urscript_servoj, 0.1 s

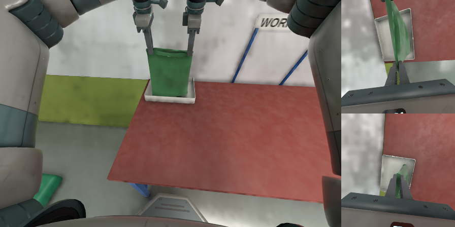R joints 120 7 -109 58 -68 84 -42, 769 -37 308, 26 -1 -97, -97 1 -26, 12. L joints 115 22 -96 66 99 -91 -47, 771 164 307, 26 0 -97, -97 1 -26, 7. Torso joints 596. Base. Head 5 47. Camera 136 8 521, 68 6 -73, 8 -100 0
servoj([2.0995, 0.1226, -1.9090, 1.0079, -1.1920, 1.4631, -0.7373]) # right
rq_move(231) # right
servoj([2.0009, 0.3870, -1.6784, 1.1502, 1.7282, -1.5921, -0.8247]) # left
rq_move(241) # left
set_torso([0.596])
set_base([0.000, 0.000, 0.0000])
set_head([0.0847, 0.8189])

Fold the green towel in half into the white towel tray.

servoj([2.0759, 0.1142, -1.9172, 0.9808, -1.2200, 1.4274, -0.7520]) # right
rq_move(242) # right
servoj([1.9782, 0.3749, -1.6812, 1.1221, 1.6938, -1.5539, -0.8460]) # left
rq_move(246) # left
set_base([0.000, 0.000, -0.0001])
